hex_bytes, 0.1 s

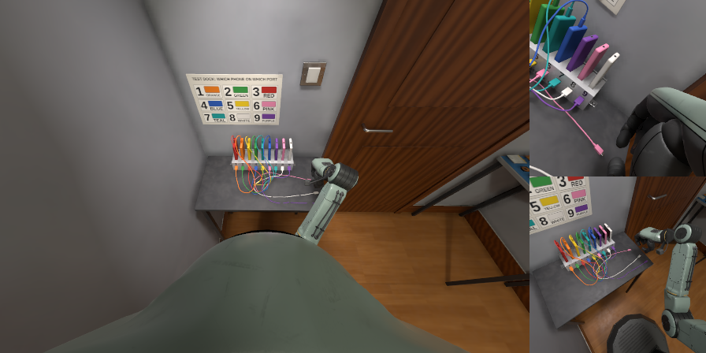R 226 666 454, 2 100 7, 0 -7 100, 6, tips 22 38 129, 24 74 131, 8 52 89, -13 49 79. Base. Camera 1573, 0 82 58, 100 0 0

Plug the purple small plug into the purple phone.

77C74788E7EE7407EDF38800800800800800800800800800800800800800800800
